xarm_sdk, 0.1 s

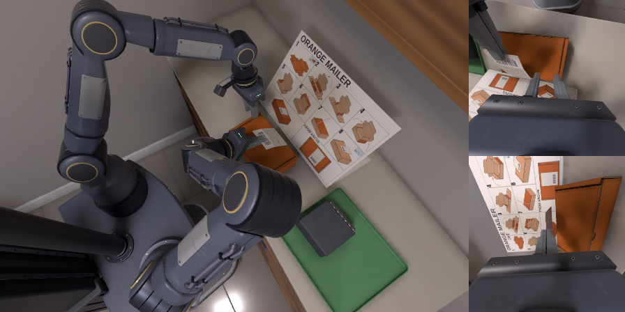R 481 -26 159, 86 -10 -50, -50 6 -87, 0. L 532 69 162, -2 -21 -98, 10 97 -21, 28. Base. Camera 231 -288 865, 21 35 -91, 78 -62 -6
right.set_servo_cartesian([480.7, -26.1, 159.3, -120.1, 0.2, -96.4])
right.set_gripper_position(0)
left.set_servo_cartesian([531.6, 68.7, 162.0, -168.1, 0.3, 174.1])
left.set_gripper_position(214)
base.move(0.0, 0.0, 0.0)

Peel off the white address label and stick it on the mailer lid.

right.set_servo_cartesian([480.7, -24.8, 154.2, -120.0, 0.0, -95.6])
left.set_servo_cartesian([531.6, 69.0, 162.0, -168.1, 0.3, 174.1])
